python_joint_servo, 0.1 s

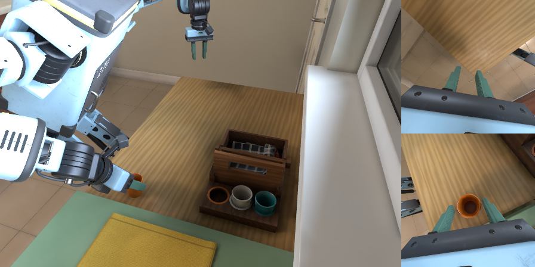R joints 76 115 -88 137 114 -25 -67, 268 -374 50, 29 50 -82, 87 -49 1, 66. L joints 127 68 -98 130 91 -87 -8, 396 292 131, -1 -1 -100, -94 -35 1, 35. Torso joints 360. Base. Camera 497 -852 605, -7 78 -62, 100 8 0
right.servo_j([1.318, 2.011, -1.536, 2.398, 1.996, -0.440, -1.169])
right.gripper.move(0.066)
left.servo_j([2.221, 1.184, -1.714, 2.261, 1.594, -1.511, -0.142])
left.gripper.move(0.035)
torso.move(0.360)
base.move(0.000, 0.000, 0.000)

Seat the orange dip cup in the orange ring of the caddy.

right.servo_j([1.322, 2.011, -1.538, 2.394, 2.002, -0.444, -1.175])
right.gripper.move(0.026)
